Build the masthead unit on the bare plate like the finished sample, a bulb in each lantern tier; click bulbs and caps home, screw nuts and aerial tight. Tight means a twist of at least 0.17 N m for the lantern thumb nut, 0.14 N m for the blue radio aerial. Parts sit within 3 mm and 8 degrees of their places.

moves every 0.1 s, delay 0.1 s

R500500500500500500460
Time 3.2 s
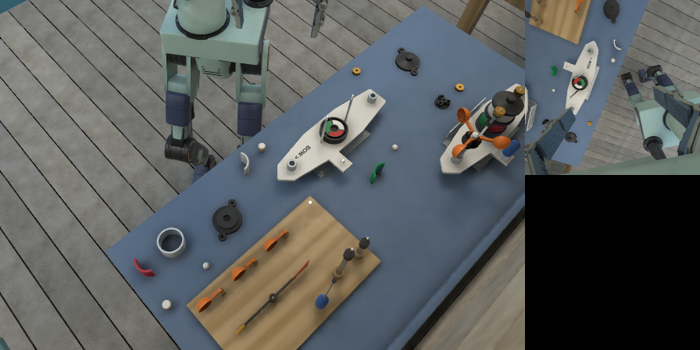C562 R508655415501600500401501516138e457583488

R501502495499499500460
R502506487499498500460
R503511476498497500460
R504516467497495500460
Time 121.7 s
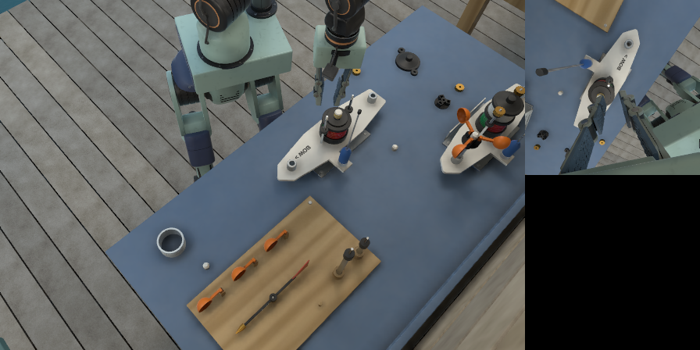C562 R536694404501600500400501504028e477583456

R453507479
R455507475500500501540e492501499
R457507473500500501540
R460507471500500501540
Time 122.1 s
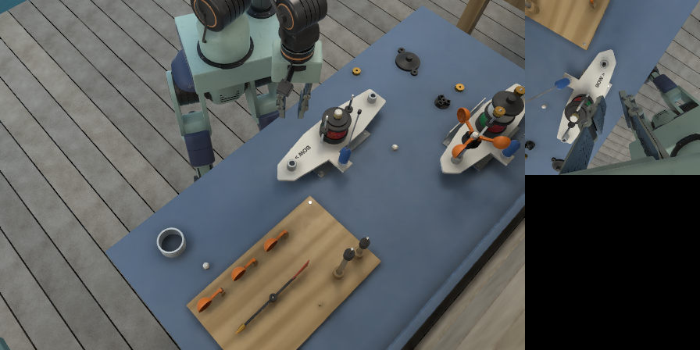C562 R513697393501600500400501504034e470583458

R460507469500500501540
R460507467500500501540
R462507467
R463507465
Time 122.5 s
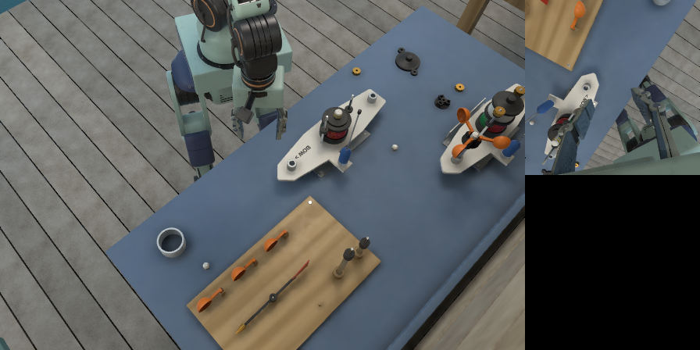C562 R494700380501600501400501504088e476583451

R463507464499500500500
R463507464
R464508464
R465509463
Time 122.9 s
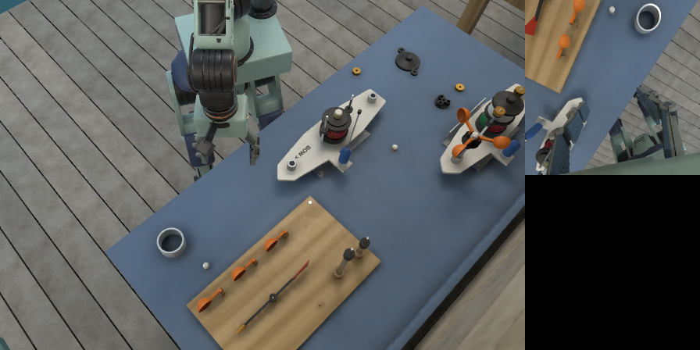C562 R479702367501600501400501504092e482585441

R465511464
R465514464
R466518466
R467523467
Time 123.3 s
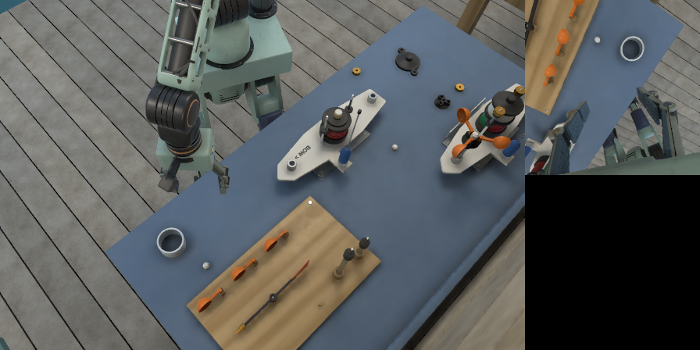C562 R461709349501600501400501503092e486593417

R471529470
R476533474
R484535482
R491534489
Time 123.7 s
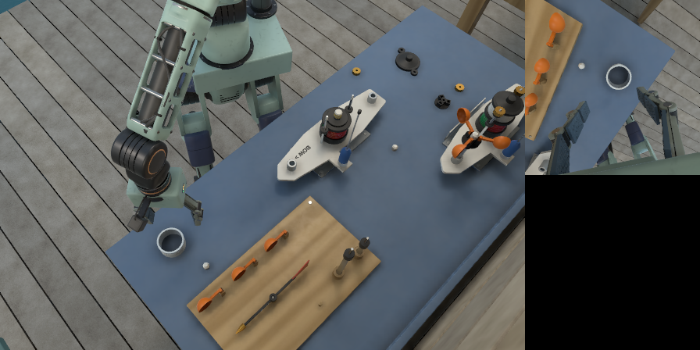C562 R449722337501600501400501503092e483604400

R496527494
R499518497
R500509499
hold
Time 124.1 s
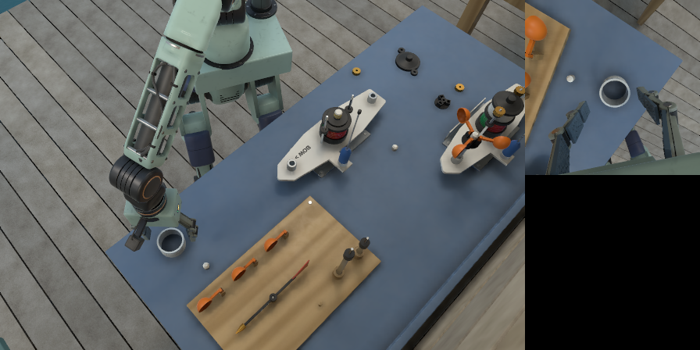C562 R447732335501600501400501503092e481608396

hold
hold
hold
R498505499499500500485
R495510498499500501500
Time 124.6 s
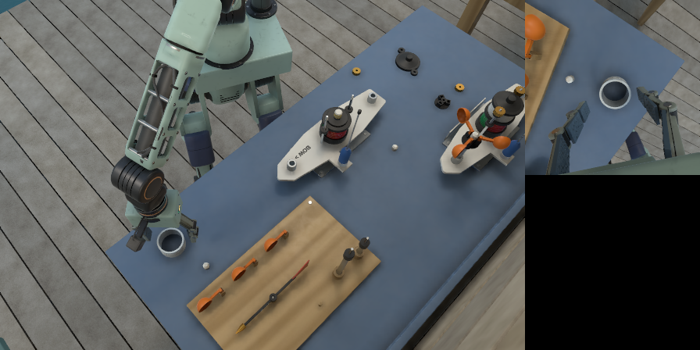C562 R447733335500600500400500503092e481608395

R496513499
R499513499
R500511500
R500507500
